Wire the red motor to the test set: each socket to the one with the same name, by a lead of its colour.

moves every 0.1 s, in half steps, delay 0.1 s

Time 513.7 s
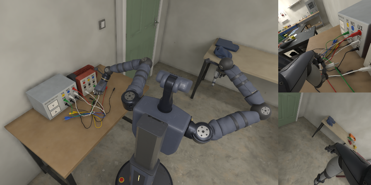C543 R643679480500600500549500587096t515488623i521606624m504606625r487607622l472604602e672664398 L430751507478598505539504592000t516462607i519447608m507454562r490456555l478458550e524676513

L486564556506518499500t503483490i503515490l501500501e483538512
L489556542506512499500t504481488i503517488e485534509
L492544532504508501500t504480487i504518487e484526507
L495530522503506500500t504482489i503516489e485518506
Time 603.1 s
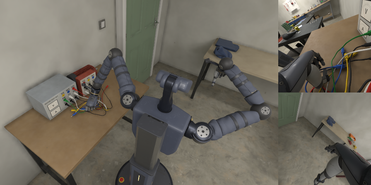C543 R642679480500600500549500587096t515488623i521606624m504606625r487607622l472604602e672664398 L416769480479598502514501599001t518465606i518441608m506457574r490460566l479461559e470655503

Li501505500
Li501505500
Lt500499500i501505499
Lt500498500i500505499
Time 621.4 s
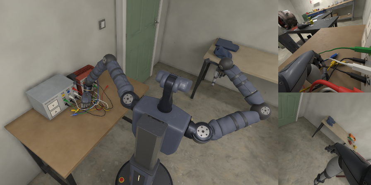C543 R642679480500600500549500587096t515488623i521606624m504606625r487607622l472604602e672664398 L400771487467594490478502597000t518462606i519444608m507457574r490460566l479461560e460667503

hold
hold
L500500500
Lt499505500i499496500
Lt500508500i499494500
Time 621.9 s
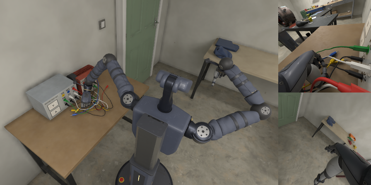C543 R642679480500600500549500587096t515488623i521606624m504606625r487607622l472604602e672664398 L400771488466594492478500598000t518462606i519444608m507457574r490460566l479461560e460666503

Lt500508500
Lt500506500
L500500500
L500504500500498500500
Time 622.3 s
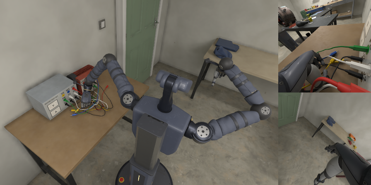C543 R642679480500600500549500587096t515488623i521606624m504606625r487607622l472604602e672664398 L400771488466594492478500598006t518469606i518438608m507457574r490460566l479461560e460666503

L500508500500496500500
L500510500500496500500
L499510502500496500500t499500501
L499506502
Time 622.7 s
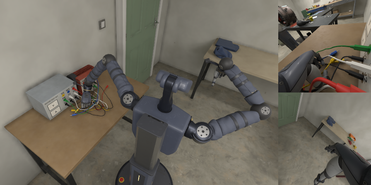C543 R642679480500600500549500587096t515488623i521606624m504606625r487607622l472604602e672664398 L399773488466594492475500597008t518470606i518438608m507457574r490460566l479461560e459668503

Lt499499500
hold
Lt500499500
hold
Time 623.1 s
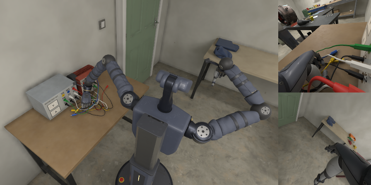C543 R642679480500600500549500587096t515488623i521606624m504606625r487607622l472604602e672664398 L399773488467594491475500597007t517469606i518438608m507457574r490460566l479461560e459668503

hold
L500502500
L500504500t500496500i500504500
Lt500495500i500505500
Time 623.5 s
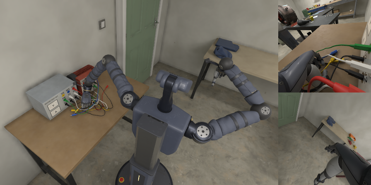C543 R642679480500600500549500587096t515488623i521606624m504606625r487607622l472604602e672664398 L399773488467594491475500597006t517468607i518438608m507457574r490460566l479461560e458668503

Li500505500
Li500505500
Li501505500
Lt501499500i501506500
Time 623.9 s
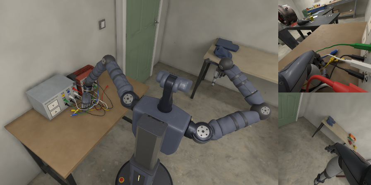C543 R642679480500600500549500587096t515488623i521606624m504606625r487607622l472604602e672664398 L399774488467594491475500597000t517464607i518444609m507457574r490460566l479461560e458668503

Lt501497500i501506499
Li501506498
Lt500495499
Lt500499499i500502498
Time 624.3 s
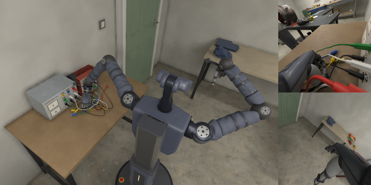C543 R642679480500600500549500587096t515488623i521606624m504606625r487607622l472604602e672664398 L399774488467594491475500597000t517463607i519448609m507457574r490460566l479461560e458668503

Lt501494496i501506495m500500499r500500498l500500499
Lt502488493i502511492m500500497r500500497l501500497
Lt502485491i503514489r500500497
L505496504501498498500i503514490m500500497r500500497l501499497
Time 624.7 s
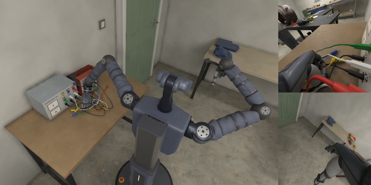C543 R642679480500600500549500587096t515488623i521606624m504606625r487607622l472604602e672664398 L399774488467594491475500597000t517462606i519449608m507457572r490460564l479461558e458668503

L509490508m500500497r500500497
L512484510500496497500t502486492m500500497r500500497l500500498
L516482515500494497500m500500497r500500497l500500498
L521478519501494498500m500500497l500500498
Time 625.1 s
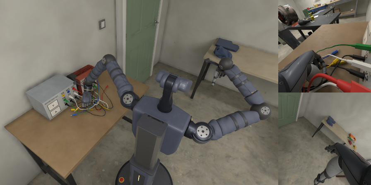C543 R642679480500600500549500587096t515488623i521606624m504606625r487607622l472604602e672664398 L401772489468594491473500596000t517461606i519449608m507457569r490460561l479460555e459667503

L525472523501494498500m500500497r500499497l500499498
L528468525501492496500m500500497l500499498
L531466525502492494500m500500497l500499498
L531464522502492494500m500499498r500499498
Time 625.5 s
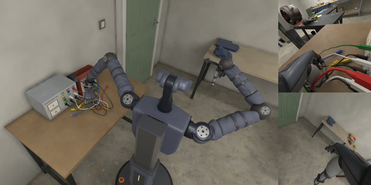C543 R642679480500600500549500587096t515488623i521606624m504606625r487607622l472604602e672664398 L407765495471595490467500594000t517461606i519449608m507456565r490459558l478459552e463661503

L531462519501492493500l500499499
L528460513501492493500m500499499r499499499e507468485
L526460506502492494500r499498499
L524464499502492494500
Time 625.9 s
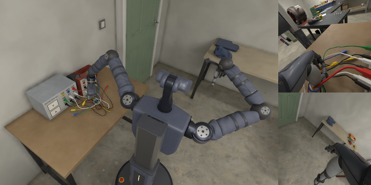C543 R642679480500600500549500587096t515488623i521606624m504606625r487607622l472604602e672664398 L413758498476597490462500593000t517461606i519449608m507455563r490458556l478458551e465657501

L520468498502494494500
L515474497502494494500
L510480498
L505488497501498498500
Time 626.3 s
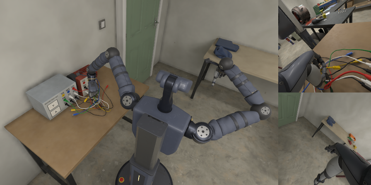C543 R642679480500600500549500587096t515488623i521606624m504606625r487607622l472604602e672664398 L417751498481598491457500590000t517461606i519449608m507455563r490457556l478458551e467650498

hold
hold
hold
hold
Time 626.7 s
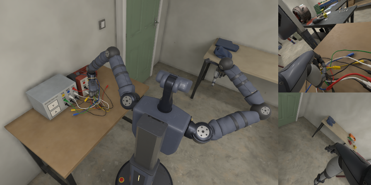C543 R642679480500600500549500587096t515488623i521606624m504606625r487607622l472604602e672664398 L418750497481598491457500590000t517461606i519449608m507455563r490457556l478458551e467649497

hold
L506498492
L513496484500498500500
L518496478
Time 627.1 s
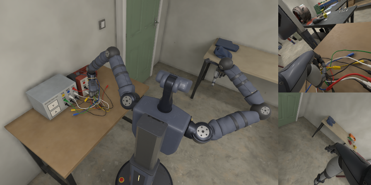C543 R642679480500600500549500587096t515488623i521606624m504606625r487607622l472604602e672664398 L418750497481598491457500590000t517461606i519449608m507455563r490457556l478458551e467649497

L521496473500498500500
L526496467498496499500
L528496461
L527502457500498500500
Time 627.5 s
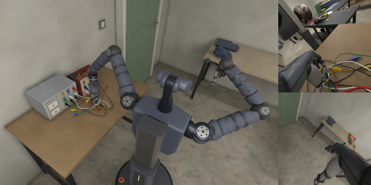C543 R642679480500600500549500587096t515488623i521606624m504606625r487607622l472604602e672664398 L423749491482598491455500589000t517461606i519449608m507455563r490457556l478458551e470645496

L523508455500498500500e503484490
L516516454
L508524455
L504528457
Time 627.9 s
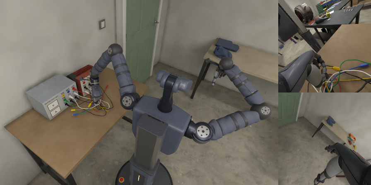C543 R642679480500600500549500587096t515488623i521606624m504606625r487607622l472604602e672664398 L428752481482598490454500589000t517461606i519449608m507455563r490457556l478458551e470643494

L504530457
L504530457
L503532458
L503536464
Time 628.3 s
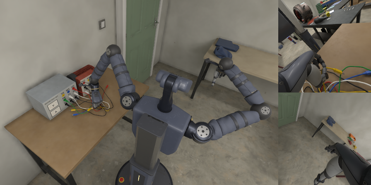C543 R642679480500600500549500587096t515488623i521606624m504606625r487607622l472604602e672664398 L428758472482598490454500589000t517461606i519449608m507455563r490457556l478458551e467645495

L504542473500502500500
L505548484500504500500
L506550489500504500500
L508546496500504500500
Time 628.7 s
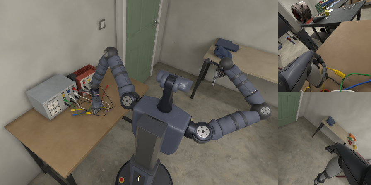C543 R642679480500600500549500587096t515488623i521606624m504606625r487607622l472604602e672664398 L429768466482598490455500589000t517461606i519449608m507455563r490457556l478458551e463652498

L508542499500504500500
L507536501500506500500
L507530501
L506522502500502500500
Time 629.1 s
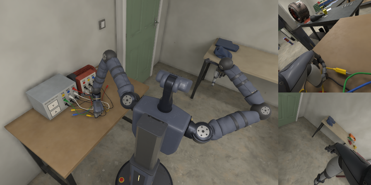C543 R642679480500600500549500587096t515488623i521606624m504606625r487607622l472604602e672664398 L431776466481598491458501591000t517461606i519449608m507455563r490457556l478458551e461657500

L504516501500502500500
L503508500
hold
hold
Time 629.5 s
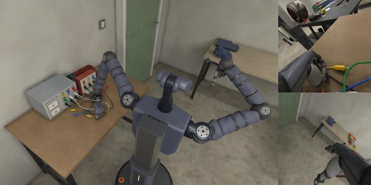C543 R642679480500600500549500587096t515488623i521606624m504606625r487607622l472604602e672664398 L431779467481598491459501591000t517461606i519449608m507455563r490457556l478458551e461660501

hold
L500500500
hold
hold
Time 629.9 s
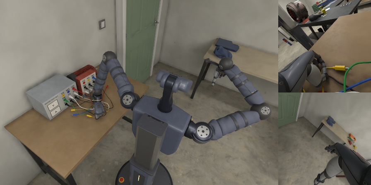C543 R642679480500600500549500587096t515488623i521606624m504606625r487607622l472604602e672664398 L431779467481598491459501591000t517461606i519449608m507455563r490457556l478458551e461660501

hold
hold
Lt502491494i502508493m500500502r500501502l500501501
Lt501499498i500498498m500501507r500502506l501501503
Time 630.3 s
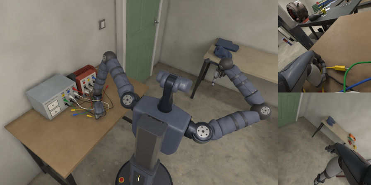C543 R642679480500600500549500587096t515488623i521606624m504606625r487607622l472604602e672664398 L431779467481598491459501591000t517461606i519449608m507455563r490457556l478458551e461660501

Lt500505500i499491499m499500507r500501506l501502507
Lt500506501i499490500m499501508r500501507l501502506
Lt500506501i499492501
Lt500504501i499497501m500501504r500501503l500500502
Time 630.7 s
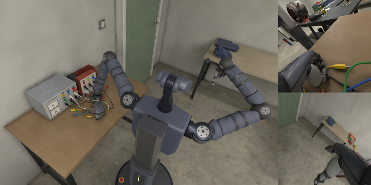C543 R642679480500600500549500587096t515488623i521606624m504606625r487607622l472604602e672664398 L432779467481598491459501591003t517466606i518440607m506456572r490459564l479461558e461660501

Li500500501m500500502
Li500501500l500500501
hold
Lt500499500i500503499
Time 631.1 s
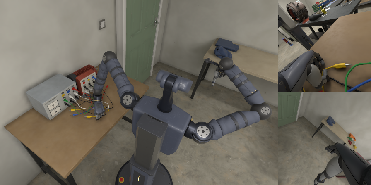C543 R642679480500600500549500587096t515488623i521606624m504606625r487607622l472604602e672664398 L432779467481598491459501591005t517468606i518438608m506457574r490460566l478461559e461660501

L497500500i500501500
L491502498500506500500
L484502497500510500500
L480502497500514500500
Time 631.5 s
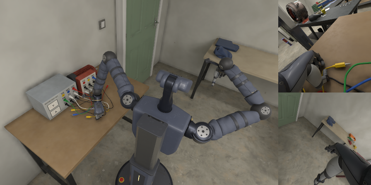C543 R642679480500600500549500587096t515488623i521606624m504606625r487607622l472604602e672664398 L430779466481598491462501592004t517467606i518439608m506457574r490460566l478461559e461660501

L476502498502514501500t501500501
L476502498503514500500
L476502498501514498500
L477502497500512500500
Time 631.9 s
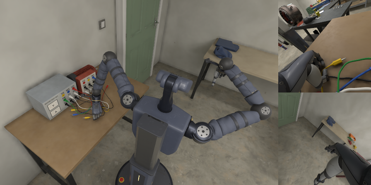C543 R643679480500600500549500587096t515488623i521606624m504606625r487607622l472604602e672664398 L426779466480598495471500596003t517466606i518439608m506457574r490460566l478461559e460661501

L478502498500510500500t501501501
L487502500500506500500i500499500
hold
Lt501502501
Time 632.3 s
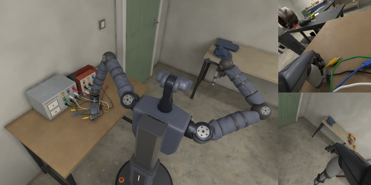C543 R642679480500600500549500587096t515488623i521606624m504606625r487607622l472604602e672664398 L422779466480598496477500597003t518466606i518439608m506457574r490460566l478461559e460661501

hold
Lt500502501
L496502499500498500500
L487500497500492500500t500502501i499500500
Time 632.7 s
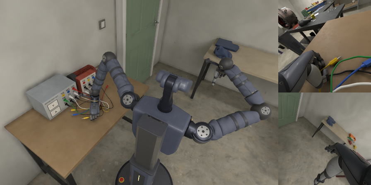C543 R642679480500600500549500587096t515488623i521606624m504606625r487607622l472604602e672664398 L422779466480598496477500597004t518466606i518439608m506457574r490460566l478461559e460661501

L479500494500486500500
L478500492500484500500i500501500
L483500492500488500500
L491500495
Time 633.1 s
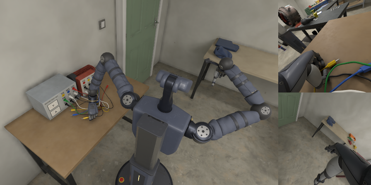C543 R642679480500600500549500587096t515488623i521606624m504606625r487607622l472604602e672664398 L418779464481598494468500595005t518468607i518439608m506457574r490460566l478461559e456662499

L497500497500498500500
hold
hold
L500502500
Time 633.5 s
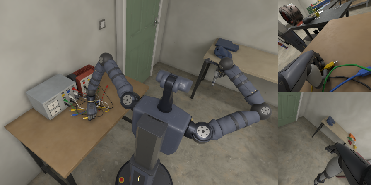C543 R642679480500600500549500587096t515488623i521606624m504606625r487607622l472604602e672664398 L418779464481598494467500594005t518468607i518439608m506457574r490460566l478461559e455662498

L497502500t500496500i501504500
Lt500495500i501505500
Li501505500
Li500505500
Lt500503500i500501500
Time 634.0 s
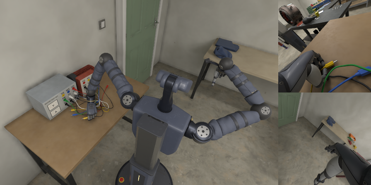C543 R642679480500600500549500587096t515488623i521606624m504606625r487607622l472604602e672664398 L417779464481598494467500594000t518464607i519444608m506457574r490460566l478461559e455662498

Lt500494496i501508495m500500498r500500499l501500499
Lt502484490i503516489m500500497r500500497l501500497
Lt503481489i504517488m500500497
L503498500t502486492i503513492m500500497r500500497l501500497
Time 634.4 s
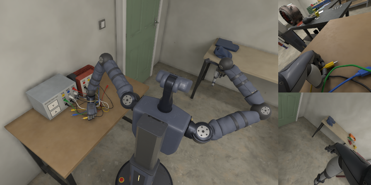C543 R642679480500600500549500587096t515488623i521606624m504606625r487607622l472604602e672664398 L417779464481598494467500594000t518463605i519447607m506457572r490460564l479461557e455662498

L511490496t501491496i502509496m500500497r500500497
L518480494m500500497l500500498
L521464493m500500497r500500497l500500498
L519448495t501490495i502510494m500500497l500500498
